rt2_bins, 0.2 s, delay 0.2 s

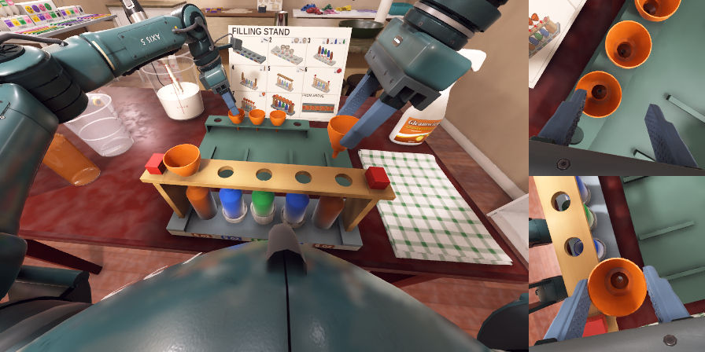R 351 -101 235, 4 34 -94, 100 -6 2, 55. L 623 149 116, 10 -33 -94, -95 -32 1, 63. Base. Head 5 50. Camera 106 6 394, 64 6 -76, 9 -100 0

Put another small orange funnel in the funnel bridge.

0 119 127 127 128 128 130 135 129 128 127 128 129 129 109 128 128 128 128 128
